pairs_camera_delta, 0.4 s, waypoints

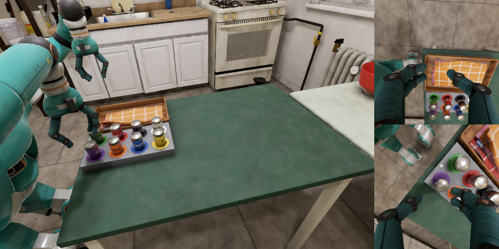R -309 32 561, 6 79 61, 56 -53 64, 55, tips 0 -37 145, 12 36 147, -12 35 146. L -372 -200 787, 7 79 61, 98 -18 12, 40, tips 0 29 145, 12 -28 147, -12 -28 146. Base. Camera 480, -6 -79 -61

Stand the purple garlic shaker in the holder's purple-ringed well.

R: position x=+0 y=+2 z=-43 rotation rx=-0.1 ry=+0.0 rz=+0.0 grip=+55 thumb thumb_x=+0 thumb_y=-28 thumb_z=+0 index index_x=+0 index_y=+27 index_z=+0 middle middle_x=+0 middle_y=+28 middle_z=+0 | L: position x=+0 y=+0 z=+0 grip=+1 thumb thumb_x=+0 thumb_y=+0 thumb_z=+0 index index_x=+0 index_y=+0 index_z=+0 middle middle_x=+0 middle_y=+0 middle_z=+1 | base forward=+0 left=+0 turn_left=+0.0
